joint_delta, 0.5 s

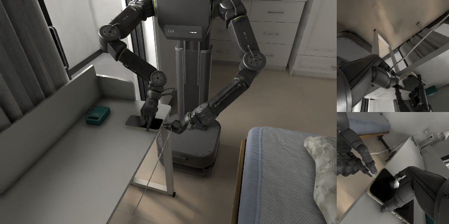R joints 78 17 -115 94 -146 72 -85, 521 -40 761, 1 -17 -98, 100 1 0, 52, tips 10 -3 105, 14 85 105, 6 37 54, -8 35 49, -17 32 45. L joints 49 32 -79 68 122 -49 101, 517 28 755, 6 -100 0, 14 1 99, 0, tips 13 -32 104, 14 -45 106, 5 -37 54, -8 -33 49, -17 -32 45. Torso joints 694. Camera 1217 327 1414, -74 -29 -61, -33 94 -6

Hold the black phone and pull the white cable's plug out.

R498500500497500497500485t504535500i500464501m500500501r500500500l500500500 L503527492502529489470500t502484493i504520491m500500500r500500500l501500500
